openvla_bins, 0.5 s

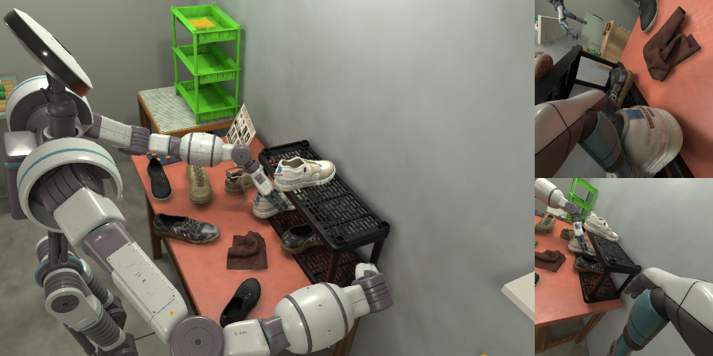R 272 350 1382, -2 68 73, 31 -69 65, 119, tips 21 -12 152, 30 128 154, 6 128 155. L 29 93 2036, 42 51 75, -51 -55 66, 119, tips 20 13 152, 30 -124 155, 5 -127 155. Base. Camera 1399, 7 -79 -61

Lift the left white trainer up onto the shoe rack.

128 128 128 128 128 128 255 128 128 128 128 128 128 128 128 128 130 130 131 128 128 128 235 128 128 128 128 133 128 128 133 128 128 128 128
